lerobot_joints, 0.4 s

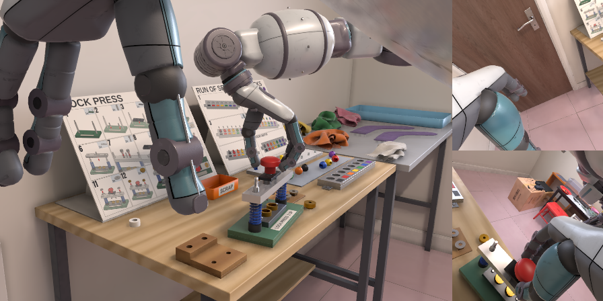R joints 145 32 -108 86 125 -115 -147, 713 -179 152, 1 1 -100, -94 -35 -1, 40, tips 22 28 153, 34 89 155, 9 87 155. L joints 132 85 -62 123 86 -88 37, 598 429 305, 0 0 -100, -100 0 0, 119, tips 22 14 152, 30 -130 154, 6 -130 154. Torso joints 267. Base. Camera 396 625 387, 45 -86 -24, -88 -47 2
{"right_j1.pos": 145.1, "right_j2.pos": 32.2, "right_j3.pos": -108.1, "right_j4.pos": 86.2, "right_j5.pos": 125.4, "right_j6.pos": -114.5, "right_j7.pos": -146.8, "right_grip.pos": 34, "right_thumb_x.pos": 21.6, "right_thumb_y.pos": 27.5, "right_thumb_z.pos": 152.9, "right_index_x.pos": 33.5, "right_index_y.pos": 88.7, "right_index_z.pos": 154.6, "right_middle_x.pos": 8.6, "right_middle_y.pos": 87.1, "right_middle_z.pos": 154.7, "left_j1.pos": 131.8, "left_j2.pos": 85.1, "left_j3.pos": -62.3, "left_j4.pos": 122.6, "left_j5.pos": 85.6, "left_j6.pos": -88.1, "left_j7.pos": 36.9, "left_grip.pos": 100, "left_thumb_x.pos": 21.5, "left_thumb_y.pos": 13.6, "left_thumb_z.pos": 151.9, "left_index_x.pos": 29.9, "left_index_y.pos": -129.6, "left_index_z.pos": 153.6, "left_middle_x.pos": 5.8, "left_middle_y.pos": -130.2, "left_middle_z.pos": 154.5, "t1.pos": 267.5, "forward.pos": 0.0, "left.pos": 0.0, "turn_left.pos": 0.0}

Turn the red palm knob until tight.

{"right_j1.pos": 148.2, "right_j2.pos": 30.3, "right_j3.pos": -112.2, "right_j4.pos": 88.7, "right_j5.pos": 121.0, "right_j6.pos": -115.1, "right_j7.pos": -158.8, "right_grip.pos": 18, "right_thumb_x.pos": 22.5, "right_thumb_y.pos": 36.4, "right_thumb_z.pos": 151.6, "right_index_x.pos": 33.2, "right_index_y.pos": 82.8, "right_index_z.pos": 154.2, "right_middle_x.pos": 8.5, "right_middle_y.pos": 80.8, "right_middle_z.pos": 153.4, "left_j1.pos": 131.7, "left_j2.pos": 85.2, "left_j3.pos": -62.3, "left_j4.pos": 122.6, "left_j5.pos": 85.6, "left_j6.pos": -87.9, "left_j7.pos": 36.9, "left_grip.pos": 100, "left_thumb_x.pos": 21.5, "left_thumb_y.pos": 13.6, "left_thumb_z.pos": 151.9, "left_index_x.pos": 29.9, "left_index_y.pos": -129.6, "left_index_z.pos": 153.6, "left_middle_x.pos": 5.8, "left_middle_y.pos": -130.2, "left_middle_z.pos": 154.5, "t1.pos": 268.8, "forward.pos": 0.1, "left.pos": 0.0, "turn_left.pos": 0.0}
